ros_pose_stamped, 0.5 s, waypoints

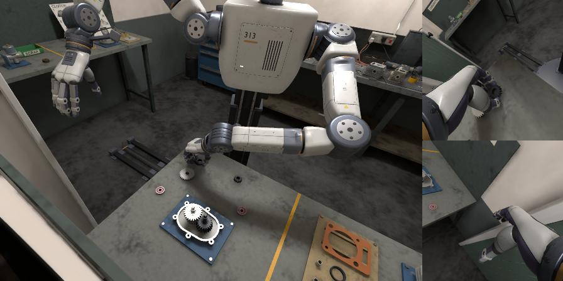R 389 -489 270, 0 0 -100, 100 0 0, 96, tips 15 -12 123, 21 106 124, 4 106 125, -13 107 122, -28 104 102. L 316 -155 25, -1 0 -100, 55 83 0, 30, tips 15 -25 124, 21 -70 126, 4 -68 125, -12 -63 122, -27 -66 110. Base. Camera 843 -54 607, -74 -9 -66, -18 98 7
right_pose: {position: {x: 0.3893, y: -0.4889, z: 0.2704}, orientation: {x: 0.707, y: 0.707, z: 0.000, w: 0.000}}
right_gripper: {position: 0.0960}
right_thumb: {thumb_x: 0.0149, thumb_y: -0.0120, thumb_z: 0.1231}
right_index: {index_x: 0.0211, index_y: 0.1056, index_z: 0.1242}
right_middle: {middle_x: 0.0039, middle_y: 0.1063, middle_z: 0.1253}
right_ring: {ring_x: -0.0126, ring_y: 0.1067, ring_z: 0.1216}
right_little: {little_x: -0.0281, little_y: 0.1044, little_z: 0.1022}
left_pose: {position: {x: 0.3159, y: -0.1549, z: 0.0247}, orientation: {x: -0.289, y: -0.957, z: 0.000, w: 0.003}}
left_gripper: {position: 0.0296}
left_thumb: {thumb_x: 0.0153, thumb_y: -0.0246, thumb_z: 0.1240}
left_index: {index_x: 0.0215, index_y: -0.0703, index_z: 0.1258}
left_middle: {middle_x: 0.0035, middle_y: -0.0681, middle_z: 0.1251}
left_ring: {ring_x: -0.0120, ring_y: -0.0633, ring_z: 0.1220}
left_little: {little_x: -0.0275, little_y: -0.0659, little_z: 0.1096}
base: {forward: 0.0000, left: 0.0000, turn_left: 0.000}

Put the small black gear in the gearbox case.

right_pose: {position: {x: 0.3892, y: -0.4889, z: 0.2705}, orientation: {x: 0.707, y: 0.707, z: 0.000, w: 0.000}}
left_pose: {position: {x: 0.3961, y: -0.1325, z: 0.0800}, orientation: {x: -0.019, y: -1.000, z: -0.003, w: 0.000}}
left_gripper: {position: 0.0151}
left_thumb: {thumb_x: 0.0160, thumb_y: -0.0347, thumb_z: 0.1217}
left_index: {index_x: 0.0210, index_y: -0.0635, index_z: 0.1241}
left_middle: {middle_x: 0.0037, middle_y: -0.0647, middle_z: 0.1241}
left_ring: {ring_x: -0.0120, ring_y: -0.0632, ring_z: 0.1220}
left_little: {little_x: -0.0273, little_y: -0.0664, little_z: 0.1096}
base: {forward: 0.0000, left: -0.0001, turn_left: 0.000}
